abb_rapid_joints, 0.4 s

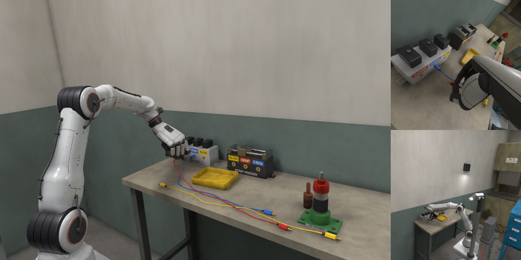R joints -21 22 85 -58 87 86, 677 114 918, 12 14 -98, 21 -97 -11, 0, tips 25 56 154, 26 83 156, 9 62 97, -14 59 86, -31 57 78. Torso joints 365. Base. Camera -213 -705 1355, 77 59 -24, 59 -80 -8
MoveAbsJ [-20.7,22.0,84.9,-58.4,86.9,86.1], vmax, fine, tool0;
g_MoveTo 0.0;
Set_thumb [25.1,56.2,154.2];
Set_index [25.5,83.4,156.4];
Set_middle [9.4,62.0,96.9];
Set_ring [-14.1,58.9,86.0];
Set_little [-30.7,57.5,78.1];
Set_torso [365.0];
Set_base [0.0,0.0,0.0];

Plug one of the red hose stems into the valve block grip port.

MoveAbsJ [-22.7,36.1,67.2,-61.0,96.7,97.7], vmax, fine, tool0;
Set_thumb [26.1,68.3,148.2];
Set_index [28.4,70.4,150.4];
Set_middle [9.4,63.0,94.7];
Set_ring [-14.1,58.9,83.8];
Set_little [-29.7,57.4,77.2];
Set_base [-0.1,0.0,0.0];
